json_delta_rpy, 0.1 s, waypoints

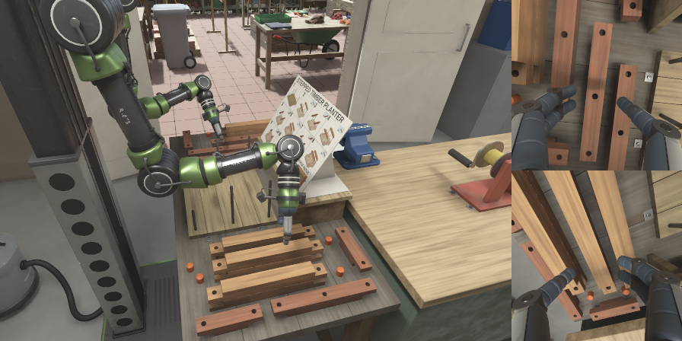R 476 -334 962, -1 -3 -100, 28 96 -3, 60, tips 0 -39 145, 12 38 147, -12 38 147. L 391 317 922, 27 -1 -96, 3 -100 2, 58, tips 0 38 145, 12 -37 146, -12 -37 146. Base. Camera 230 -921 1626, 21 78 -59, 97 -25 1

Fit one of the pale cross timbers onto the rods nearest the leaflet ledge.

{"right": {"position": {"x": -23.4, "y": 25.5, "z": -5.4}, "rotation": {"roll": -7.3, "pitch": 2.1, "yaw": 7.4}, "grip": 0.48, "thumb": {"thumb_x": 0.0, "thumb_y": -0.3, "thumb_z": 0.5}, "index": {"index_x": 0.0, "index_y": -1.0, "index_z": -0.1}, "middle": {"middle_x": 0.0, "middle_y": -1.0, "middle_z": -0.1}}, "left": {"position": {"x": -35.6, "y": 0.2, "z": -12.0}, "rotation": {"roll": -3.9, "pitch": -6.5, "yaw": -2.8}, "grip": 0.35, "thumb": {"thumb_x": 0.0, "thumb_y": -8.0, "thumb_z": -1.0}, "index": {"index_x": 0.0, "index_y": 5.7, "index_z": -0.1}, "middle": {"middle_x": 0.0, "middle_y": 5.7, "middle_z": -0.1}}, "base": {"forward": -0.7, "left": -0.4, "turn_left": 0.0}}
